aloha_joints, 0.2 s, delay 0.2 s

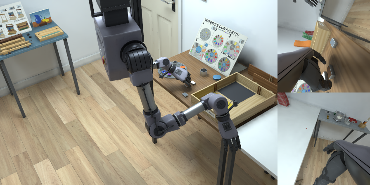R joints 1 13 107 -11 -97 96, 439 -401 128, 25 23 -94, -2 -97 -24, 96, tips 15 -12 123, 26 105 124, 5 106 125, -16 106 122, -40 102 103. L joints -10 6 103 41 -48 -89, 467 235 30, 57 14 -81, -39 91 -11, 34, tips 15 -13 124, 23 -79 126, 5 -44 74, -11 -40 66, -27 -38 59. Torso joints 634. Base. Camera -222 -1359 1307, 17 77 -61, 96 -28 -8
[-0.169, 0.110, 1.792, 0.708, -0.834, -1.545, 0.35, 0.015, -0.013, 0.124, 0.023, -0.079, 0.126, 0.005, -0.044, 0.074, -0.011, -0.040, 0.066, -0.027, -0.038, 0.059, 0.025, 0.223, 1.866, -0.195, -1.689, 1.671, 1.00, 0.015, -0.012, 0.123, 0.026, 0.105, 0.124, 0.005, 0.106, 0.125, -0.016, 0.106, 0.122, -0.040, 0.102, 0.103, 0.634, 0.000, 0.000, 0.000]

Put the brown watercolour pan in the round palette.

[-0.162, 0.111, 1.750, 0.733, -0.809, -1.582, 0.25, 0.015, -0.020, 0.124, 0.022, -0.070, 0.126, 0.005, -0.044, 0.074, -0.011, -0.040, 0.066, -0.027, -0.038, 0.058, 0.025, 0.223, 1.866, -0.195, -1.690, 1.671, 1.00, 0.015, -0.012, 0.123, 0.026, 0.105, 0.124, 0.005, 0.106, 0.125, -0.016, 0.106, 0.122, -0.040, 0.102, 0.103, 0.634, 0.000, 0.000, 0.000]
